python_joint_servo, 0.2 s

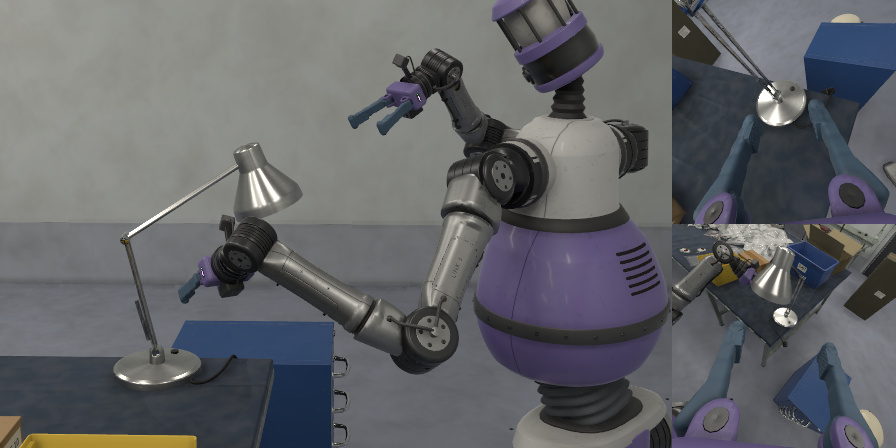R joints 85 -10 -54 99 -116 72 25, 350 241 1213, 18 85 -49, 98 -21 0, 90. L joints -21 43 65 100 -99 81 -42, 348 662 954, 79 -11 -60, -17 -98 -4, 60. Torso joints 202. Camera -881 1511 1468, 70 -67 -26, -69 -72 0
right.servo_j([1.486, -0.172, -0.951, 1.734, -2.031, 1.249, 0.441])
right.gripper.move(0.090)
left.servo_j([-0.374, 0.748, 1.129, 1.743, -1.720, 1.421, -0.735])
left.gripper.move(0.060)
torso.move(0.202)

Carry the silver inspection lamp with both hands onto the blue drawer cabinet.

right.servo_j([1.506, -0.240, -0.969, 1.633, -2.036, 1.214, 0.419])
left.servo_j([-0.324, 0.751, 0.985, 1.677, -1.805, 1.303, -0.702])
